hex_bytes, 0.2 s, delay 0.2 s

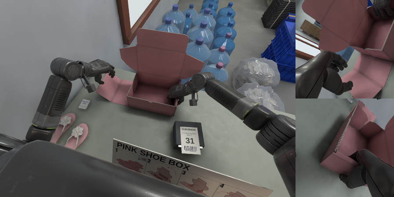R 149 645 398, 12 99 -2, -93 12 34, 4, tips 15 37 123, 21 55 123, 4 57 123, -12 59 121, -27 64 109. L -201 516 460, -4 96 26, -72 16 -68, 40, tips 15 -19 124, 21 -75 126, 4 -75 125, -13 -75 122, -27 -77 110. Base. Head 17 56. Camera 666, 0 83 55, 100 0 0

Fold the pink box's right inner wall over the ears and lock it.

800800800800800800FF480080080080080080080080080080080080080080080077886D81977A89A6B3948800800800800800800800800800800800800800800800800800800800800
